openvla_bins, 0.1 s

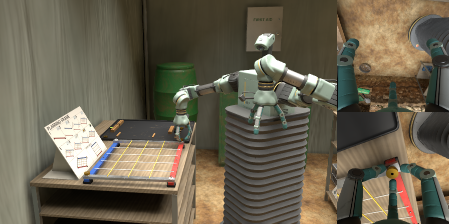R 77 157 2069, 2 97 26, 55 20 -81, 36, tips 0 -26 146, 23 13 146, -22 13 146. L 381 56 1387, 2 97 26, -43 -22 88, 142, tips 0 82 147, 71 -41 147, -71 -41 147. Base. Camera 743, -2 -97 -26

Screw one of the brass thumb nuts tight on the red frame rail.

128 128 128 127 84 116 66 128 128 128 128 128 128 128 128 128 128 128 128 128 128 128 255 128 128 128 128 128 128 128 128 128 128 128 128
